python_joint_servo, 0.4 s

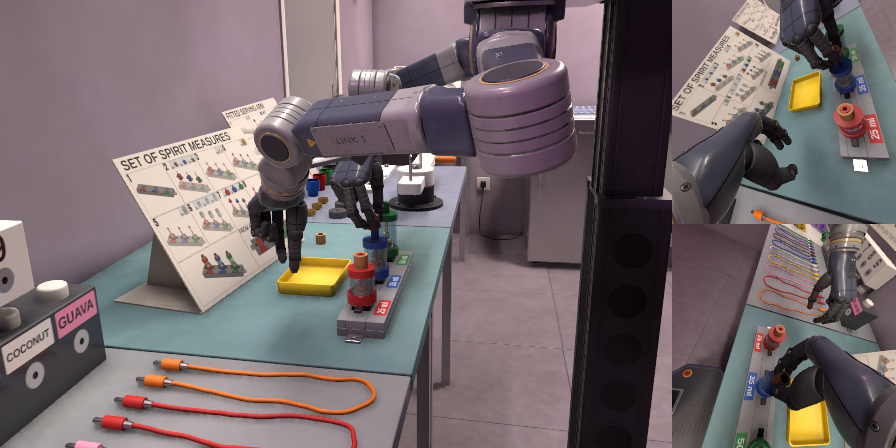R joints 17 70 -91 109 68 -65 25, 302 84 144, -21 -8 -97, 33 93 -14, 14, tips 15 31 124, 25 58 125, 7 62 125, -10 43 56, -22 42 51. L joints 87 78 -101 107 103 -55 -49, 393 271 133, 1 -1 -100, -50 87 -1, 30, tips 15 -24 124, 24 -69 126, 6 -70 125, -10 -40 66, -21 -39 60. Torso joints 658. Base. Camera 98 1115 447, 24 -93 -28, -97 -24 -4
right.servo_j([0.291, 1.226, -1.592, 1.895, 1.191, -1.134, 0.437])
right.gripper.move(0.014)
right.move_thumb(0.015, 0.031, 0.124)
right.move_index(0.025, 0.058, 0.125)
right.move_middle(0.007, 0.062, 0.125)
right.move_ring(-0.010, 0.043, 0.056)
right.move_little(-0.022, 0.042, 0.051)
left.servo_j([1.522, 1.367, -1.763, 1.865, 1.794, -0.962, -0.847])
left.gripper.move(0.030)
left.move_thumb(0.015, -0.024, 0.124)
left.move_index(0.024, -0.069, 0.126)
left.move_middle(0.006, -0.070, 0.125)
left.move_ring(-0.010, -0.040, 0.066)
left.move_little(-0.021, -0.039, 0.060)
torso.move(0.658)
base.move(0.000, 0.000, 0.000)

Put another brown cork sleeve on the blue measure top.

right.servo_j([0.311, 1.212, -1.626, 1.956, 1.075, -1.111, 0.485])
right.gripper.move(0.000)
right.move_thumb(0.017, 0.045, 0.120)
right.move_index(0.022, 0.051, 0.123)
right.move_middle(0.006, 0.054, 0.122)
right.move_ring(-0.011, 0.043, 0.055)
right.move_little(-0.021, 0.041, 0.051)
left.gripper.move(0.031)
left.move_index(0.024, -0.070, 0.126)
left.move_ring(-0.010, -0.040, 0.065)
